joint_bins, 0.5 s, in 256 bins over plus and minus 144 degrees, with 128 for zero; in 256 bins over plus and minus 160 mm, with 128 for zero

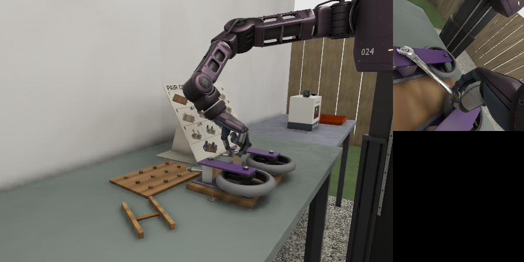R joints 84 31 -124 69 137 -74 -129, 439 -154 98, -3 2 -100, -84 54 4, 13, tips 13 26 104, 21 52 105, 6 52 105, -9 36 47, -18 35 42. Torso joints 777. Base. Camera 836 448 307, -41 -89 -21, -91 42 1

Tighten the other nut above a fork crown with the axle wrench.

127 129 129 124 130 128 130 2 128 128 128 128 128 128 128 128 128 128 128 128 128 128 128 128 128 128 128
